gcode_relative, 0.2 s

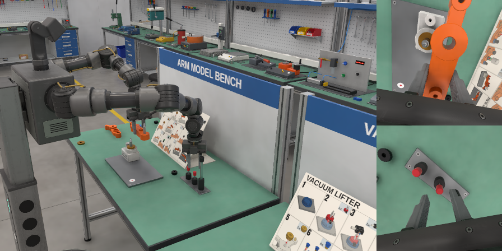R 588 -370 104, 0 0 -100, 77 -64 0, 38. L 489 -6 179, 1 0 -100, 100 -8 1, 38. Base. Camera -312 -1655 907, 52 77 -36, 83 -56 0

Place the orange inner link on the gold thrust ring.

T2 G91 G1 X-27.0 Y-15.5 Z1.3 A-0.4 B-0.2 C0.8 S0.0
